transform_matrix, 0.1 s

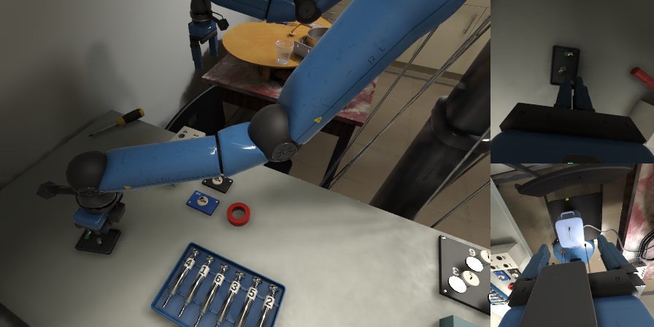R 643 -80 177, 0 0 -100, 0 -100 0, 94. L 575 530 63, 33 8 -94, 25 -97 0, 10. Base. Camera 157 644 606, 27 -59 -76, -91 -42 0
right matrix: 1.000 0.000 -0.001 0.643 0.000 -1.000 0.000 -0.080 -0.001 0.000 -1.000 0.177; gripper: 0.094
left matrix: 0.911 0.245 0.332 0.575 0.231 -0.969 0.083 0.530 0.342 0.001 -0.940 0.063; gripper: 0.010
base: 0.000 0.000 0.000

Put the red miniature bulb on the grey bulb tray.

right matrix: 1.000 0.000 0.000 0.643 0.000 -1.000 0.000 -0.080 0.000 0.000 -1.000 0.177
left matrix: 0.911 0.245 0.333 0.577 0.231 -0.969 0.083 0.530 0.343 0.001 -0.939 0.062; gripper: 0.007
